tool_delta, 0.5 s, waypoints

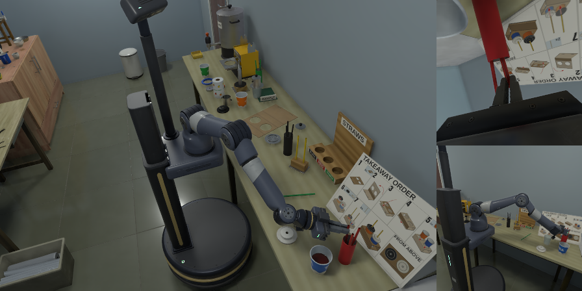R 352 978 663, 94 31 -12, 12 4 99, 7. Base. Camera 1938, -7 63 77, 99 11 0

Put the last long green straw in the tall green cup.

R495500491500499499510 B500500500
